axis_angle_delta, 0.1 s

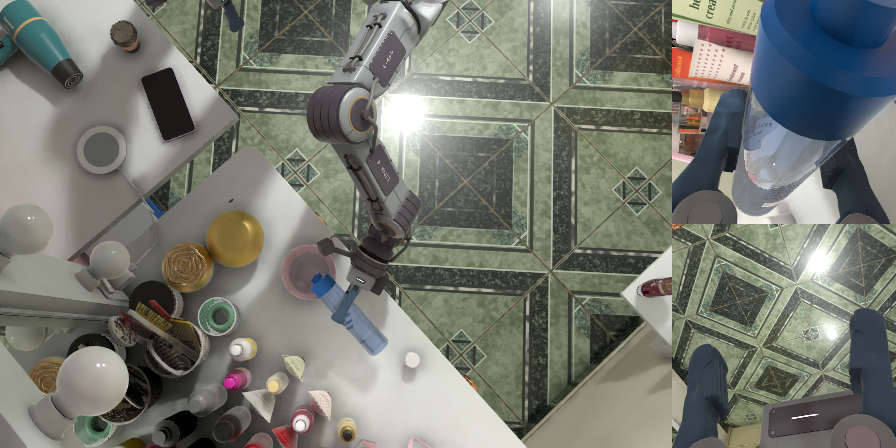R 308 44 321, 0 0 -100, 0 -100 0, 72. L 460 530 77, 88 32 -34, -29 -21 -94, 39. Base. Camera 496 557 1378, -10 -12 -99, -77 64 0

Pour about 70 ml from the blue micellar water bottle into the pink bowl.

right position: 0.0 0.0 0.0
left position: -0.3 0.3 1.2; rotation: -0.89 -0.33 0.30 11.5; gripper: 3.8
base: 0.0 0.0 0.0
